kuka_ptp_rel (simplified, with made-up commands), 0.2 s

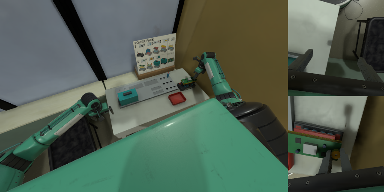R joints 18 49 9 65 41 -96 139, 504 -722 852, 0 0 -100, 29 -96 0, 19. L joints 43 34 -68 110 52 -96 67, 473 122 845, 0 0 -100, 0 100 0, 110. Torso joints 716. Base. Camera 119 -31 1494, 50 -23 -83, -41 -91 0

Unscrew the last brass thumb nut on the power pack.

R: PTP_REL {A1 -0.07, A2 0.22, A3 -0.28, A4 -0.01, A5 0.39, A6 0.14, A7 -1.85}
R: GRIP(0.3)
